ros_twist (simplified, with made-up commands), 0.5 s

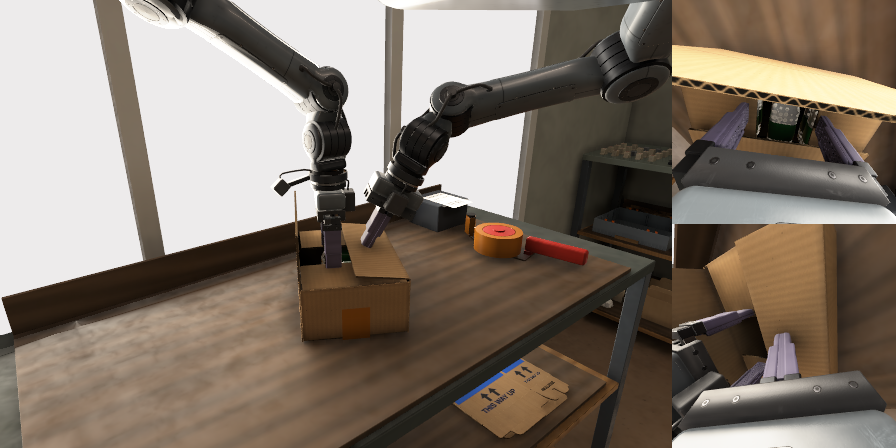R 404 -5 996, 17 44 -88, -21 -86 -47, 0. L 411 68 983, 0 0 -100, 97 -23 0, 94. Base. Camera -332 300 1325, 89 -29 -35, -32 -95 -3

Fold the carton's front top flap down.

right_twist: {linear: {x: 0.000, y: 0.001, z: -0.008}, angular: {x: 0.00, y: 0.00, z: 0.00}}
right_gripper: {position: 0.000}
left_twist: {linear: {x: 0.000, y: 0.000, z: 0.007}, angular: {x: -0.01, y: -0.01, z: 0.03}}
left_gripper: {position: 0.094}
cmd_vel: {linear: {x: 0.000, y: 0.000}, angular: {z: 0.000}}
